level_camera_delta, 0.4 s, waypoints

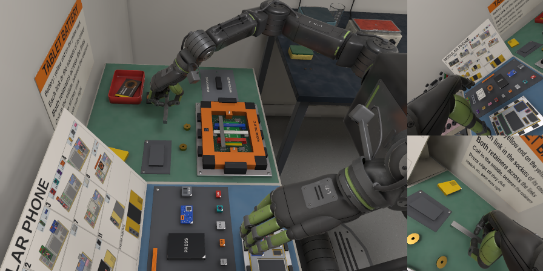R -71 655 734, 6 100 0, -100 6 -3, 2, tips 18 34 106, 19 57 108, 7 44 63, -10 41 57, -21 39 53. L 158 462 244, 0 100 0, 100 0 3, 96, tips 15 12 123, 21 -106 124, 4 -106 125, -13 -107 122, -28 -104 102. Base. Camera 710, 5 73 69, 100 -7 0

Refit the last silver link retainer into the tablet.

R650489463497501499498t500505497i501494497m500500501r500500500l500501500 L500500500500500500500
